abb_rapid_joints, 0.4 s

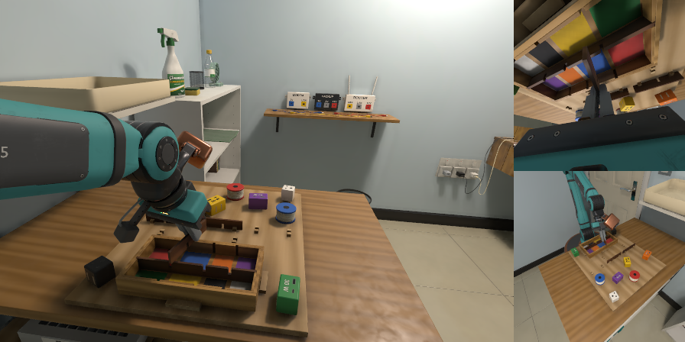R joints 12 -24 131 -3 46 5, 491 -101 84, 43 -13 -89, 27 96 -1, 4. Camera 58 -268 402, 92 9 -37, 11 -99 3
MoveAbsJ [12.1,-23.6,130.8,-3.0,46.0,5.2], vmax, fine, tool0;
g_MoveTo 4.0;

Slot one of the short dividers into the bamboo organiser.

MoveAbsJ [12.3,-26.5,133.9,7.0,46.1,-14.7], vmax, fine, tool0;
g_MoveTo 0.0;
